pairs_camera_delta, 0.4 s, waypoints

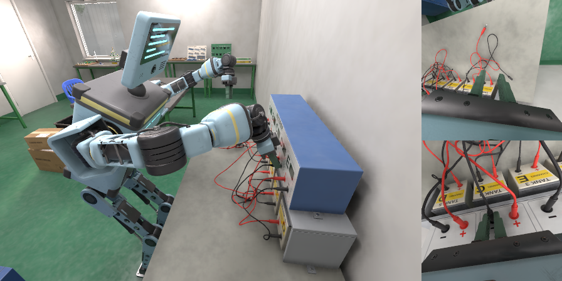R 236 82 696, 52 77 37, 14 -51 85, 11. L 112 -263 1176, 3 98 18, 50 -17 85, 28. Base. Camera 1444, -3 -86 -51

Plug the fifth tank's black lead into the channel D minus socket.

R: position x=+5 y=+2 z=-1 rotation rx=+0.0 ry=+1.0 rz=-1.7 grip=-11 | L: position x=+21 y=+17 z=+6 rotation rx=+0.4 ry=-3.5 rz=-4.4 grip=+3 | base forward=+0 left=+0 turn_left=+0.0
